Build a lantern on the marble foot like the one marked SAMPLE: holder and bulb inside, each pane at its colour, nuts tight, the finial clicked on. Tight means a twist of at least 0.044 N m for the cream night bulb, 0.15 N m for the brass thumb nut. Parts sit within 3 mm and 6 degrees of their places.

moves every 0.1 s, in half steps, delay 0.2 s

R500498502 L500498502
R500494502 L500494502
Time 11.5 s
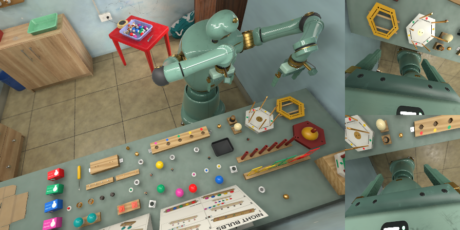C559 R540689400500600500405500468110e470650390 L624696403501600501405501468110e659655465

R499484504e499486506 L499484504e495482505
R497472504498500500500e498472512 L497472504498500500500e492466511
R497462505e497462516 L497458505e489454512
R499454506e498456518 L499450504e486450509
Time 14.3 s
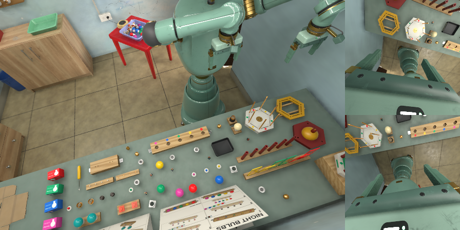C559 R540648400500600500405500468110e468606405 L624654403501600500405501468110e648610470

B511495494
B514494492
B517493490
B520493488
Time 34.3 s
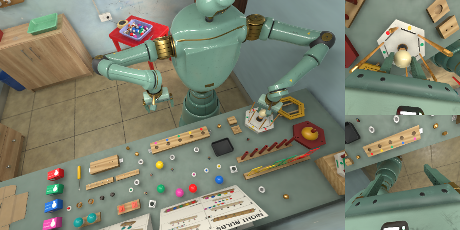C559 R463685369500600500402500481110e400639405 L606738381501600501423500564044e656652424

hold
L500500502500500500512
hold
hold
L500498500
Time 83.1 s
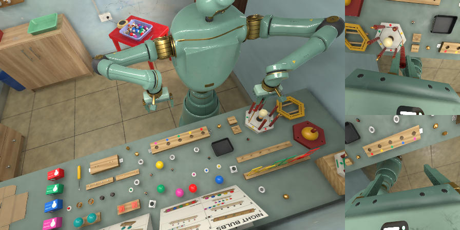C559 R463685369500600500402500481110e400639405 L590701376501600500401501489015e648630416

L500574500
L500572500
L500572502
L500572502
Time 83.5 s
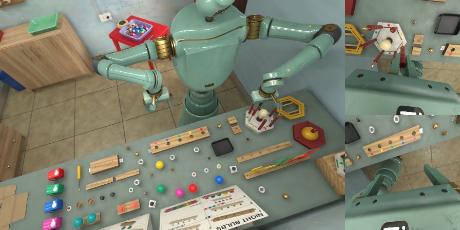C559 R463685369500600500402500481110e400639405 L589716376501600501401501489015e647639413

L500572500
L502568500
L500552500
L500530500e497512495
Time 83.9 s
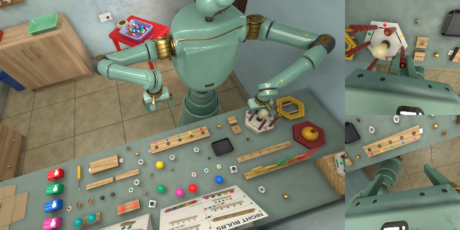C559 R463685369500600500402500481110e400639405 L590732376501600501401501489014e646648410

L502512502
hold
hold
L500502502500500500523
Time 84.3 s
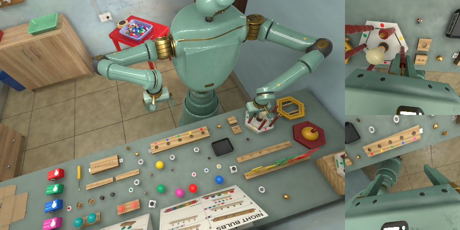C559 R463685369500600500402500481110e400639405 L590736376501600500401501489014e646650410

hold
hold
L500498500
L500490500
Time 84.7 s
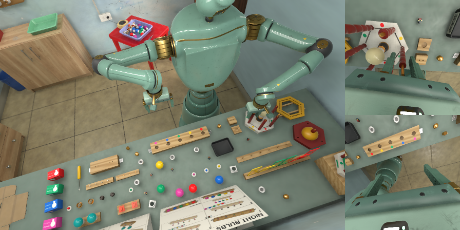C559 R463685369500600500402500481110e400639405 L590736377501600500401501489037e646650410

L500454500
L502416502
L505398503500502500500
L511402504500506500500
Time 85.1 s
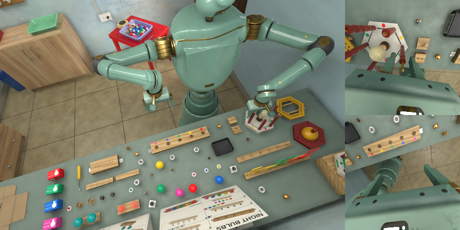C559 R463685369500600500402500481110e400639405 L590726376500600500401500489037e647645412

L534432505502520498500
L556468506502532498500
L566490506500538500500
L568498506500538500500
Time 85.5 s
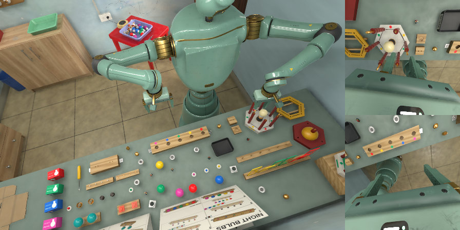C559 R463685369500600500402500481110e400639405 L596712377501600500400501503037e652638420

L568502508500538498500
L568504508500538498500
L566502506500536498500
L566502506500538498500
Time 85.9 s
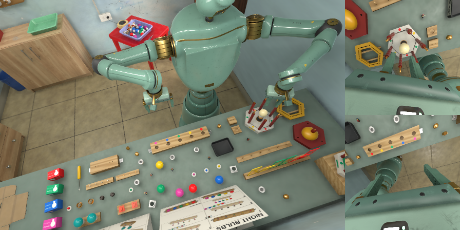C559 R463685369500600500402500481110e400639405 L611712379500600500405500532037e659642431

L568504508500538500500
L566504508500538500500
L566506506500538498500
L566514508500538498500
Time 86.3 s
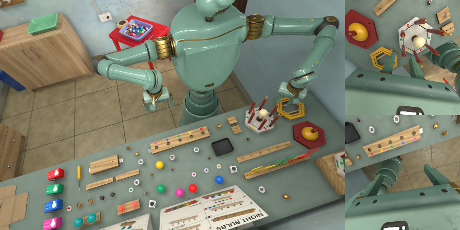C559 R463685369500600500402500481110e400639405 L626713381500600500419500558037e663646442

L566534506500538500500
L564558505498536500500
L562578507498536498500
L562588507500536498500
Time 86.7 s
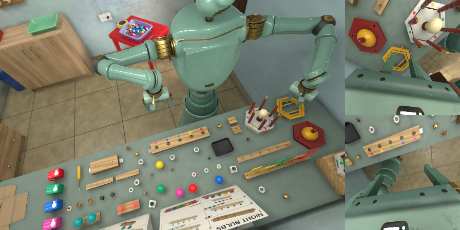C559 R463685369500600500402500481110e400639405 L639719382500600501436499577037e665649447

L560590504500534498500
L560592504498534500500e498518491
L560592506498536500500
L556584506498534498500
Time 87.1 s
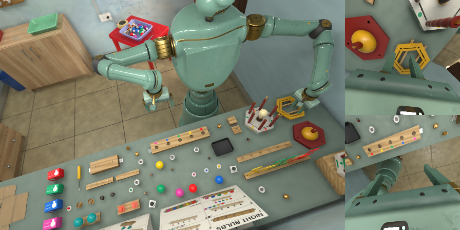C559 R463685369500600500402500481110e400639405 L654741384500600501462499592037e665656448

L536552503498520498500
L510516500498506500500
hold
hold
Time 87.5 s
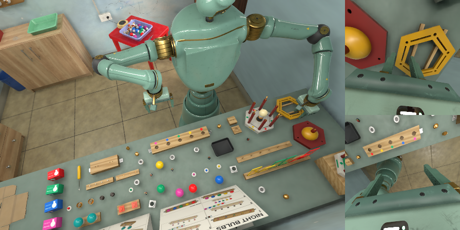C559 R463685369500600500402500481110e400639405 L662753385500600501477499597037e664659446

hold
hold
L498510498
L498520498500502500500
L498524498
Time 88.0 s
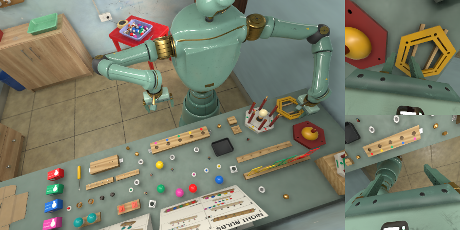C559 R463685369500600500402500481110e400639405 L662753385501600501477499597037e664659446

L498522500
L500514500
L500504502
hold
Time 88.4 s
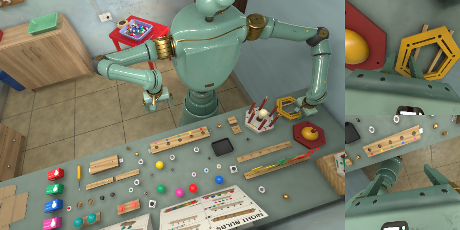C559 R463685369500600500402500481110e400639405 L662758384501600501478499598037e663662443

hold
L500498500500500500463
hold
hold
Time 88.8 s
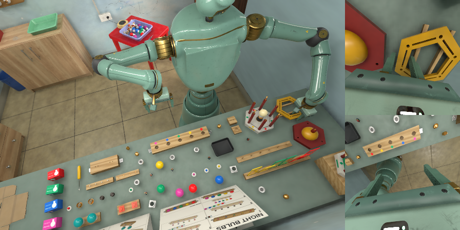C559 R463685369500600500402500481110e400639405 L662758384501600501478499598037e663662443

L500500500
L500492500
L500456502
L500416502
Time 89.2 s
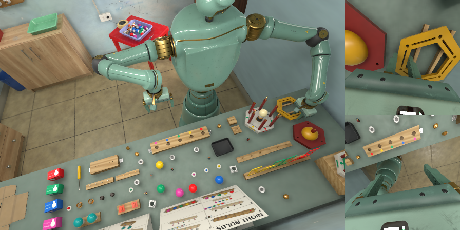C559 R463685369500600500402500481110e400639405 L662758384501600501478499598027e663662443

L500398502
L500396502
L500398502
L500398502
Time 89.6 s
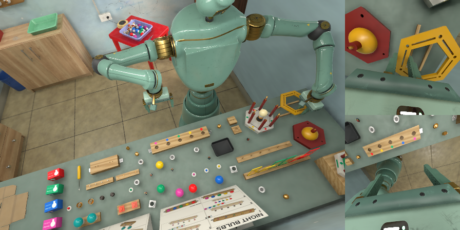C559 R463685369500600500402500481110e400639405 L662737384501600500478500598027e665655451

L496398499
L486404497
L452434486e499478485
L418466473e494480460
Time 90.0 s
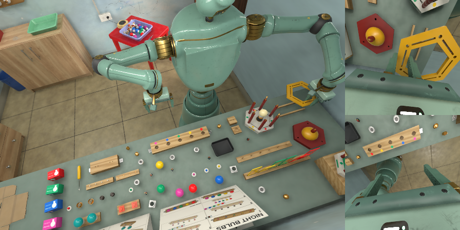C559 R463685369500600500402500481110e400639405 L661716384501600500478500597027e666651455

L401486465500498500500e490484443
L397496464
L395500466500498502500
L394502468
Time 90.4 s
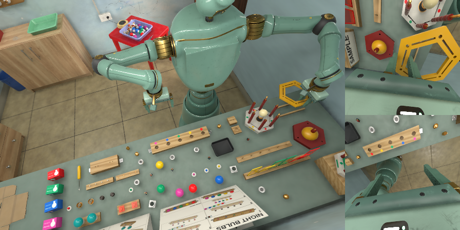C559 R463685369500600500402500481110e400639405 L641711377501600500477500597027e664647444

L395502466500498500500
L399504467
L418518473500498502500
L442528482500498502500
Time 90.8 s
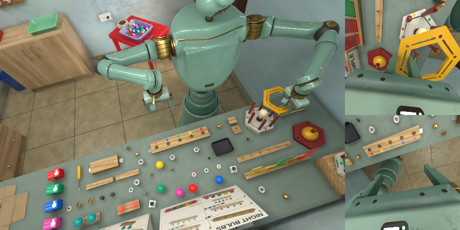C559 R463685369500600500402500481110e400639405 L621712370502600501475500597027e660646432

L469520491
L492508498
hold
hold
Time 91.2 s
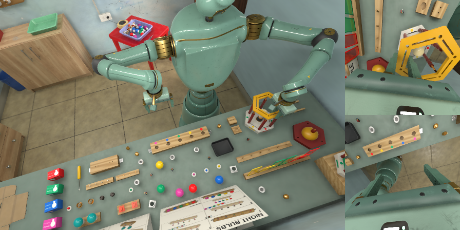C559 R463685369500600500402500481110e400639405 L610716366501600501474500597027e654647421

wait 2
L500502500
L500506500
L500512500e498498498
L500514500
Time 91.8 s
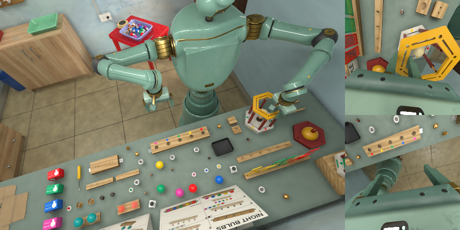C559 R463685369500600500402500481110e400639405 L610717366501600500474500597027e654648421

L500508502
hold
hold
hold
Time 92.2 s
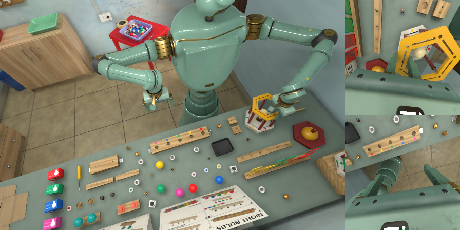C559 R463685369500600500402500481110e400639405 L610719366501600500474500597027e654648421

L500518500
L500538500
L500538500
L500526500
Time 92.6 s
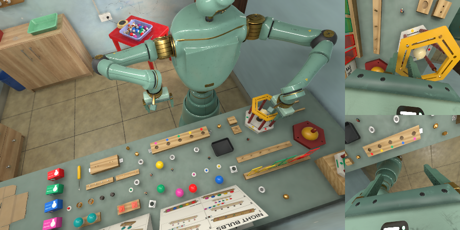C559 R463685369500600500402500481110e400639405 L610724366501600501474500597027e654650420

L500512502
hold
hold
hold
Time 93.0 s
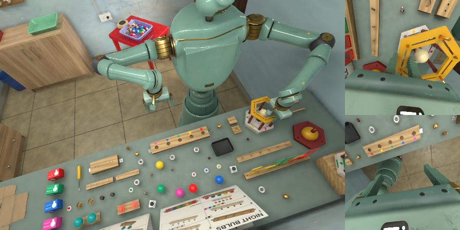C559 R463685369500600500402500481110e400639405 L610727366501600500474500597027e654652420

L500502502500500500511
hold
hold
hold
L500480500
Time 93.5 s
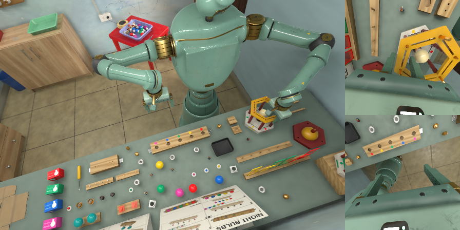C559 R463685369500600500402500481110e400639405 L610728366501600500474500597038e654652420

L502450500
L503428495
L506424483500498500500
L514436460502496500500
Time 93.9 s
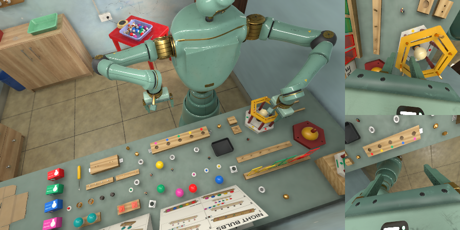C559 R463685369500600500402500481110e400639405 L611718365501600500474500597038e654647421

L525456428502494500500
L532470407500492500500
L535476401500492498500
L535478399500492498500
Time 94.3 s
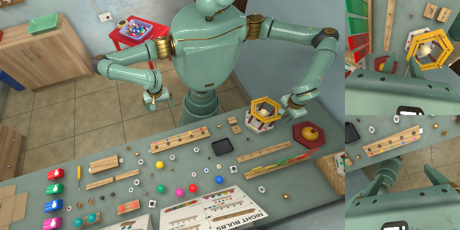C559 R463685369500600500402500481110e400639405 L616707351500600501470499595038e649643414

L535478399498492500500
L528484424496494499500
L513494466
hold
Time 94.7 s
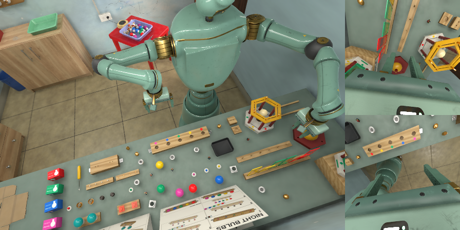C559 R463685369500600500402500481110e400639405 L623703331500600501465499594038e637644402

hold
hold
B501504499
B503515495
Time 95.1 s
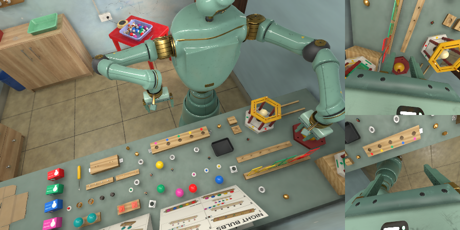C559 R463685369500600500402500481110e400639405 L624703330501600500465500594038e636644401

B506529489
B510541485
B512549483
L502500498 B512552481
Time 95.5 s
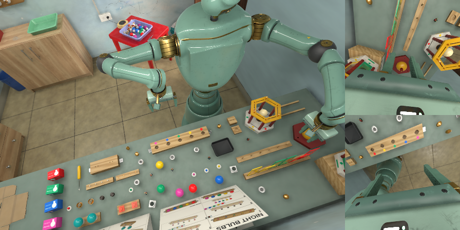C559 R472685371500600500401500484110e410639408 L632702327501600500467500595038e646644397

B511549482
B509542485
B506529490
B503515495
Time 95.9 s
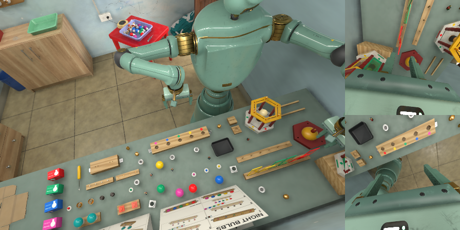C559 R488685372500600500401500489110e425639412 L645703321501600500472500596038e660644392

hold
hold
hold
hold
